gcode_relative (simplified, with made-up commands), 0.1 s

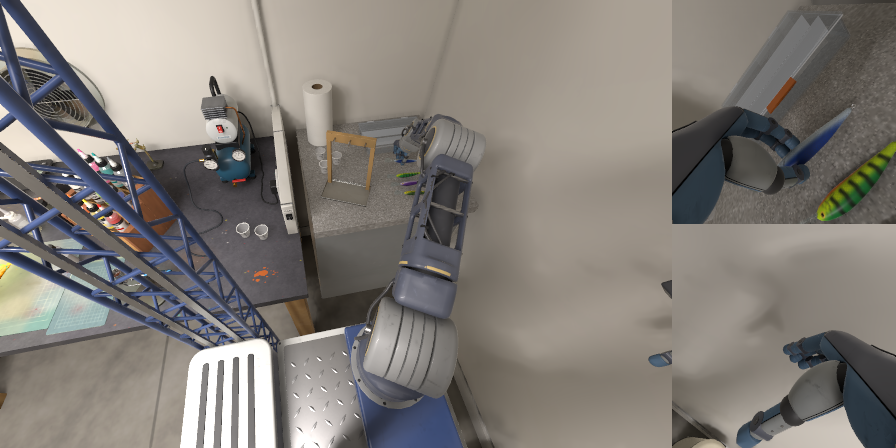R 603 41 307, 0 0 -100, 100 0 0, 81, tips 13 -10 103, 18 89 104, 3 90 105, -11 90 102. L 478 804 48, 2 -2 -100, -2 -100 2, 17, tips 13 -24 105, 21 -54 106, 5 -54 105, -9 -35 49. Camera 76 72 743, 11 57 -82, 98 -19 0

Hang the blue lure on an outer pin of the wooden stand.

T2 G91 G1 X-0.5 Y-7.0 Z4.9 A1.9 B-2.0 C2.1 S2.4
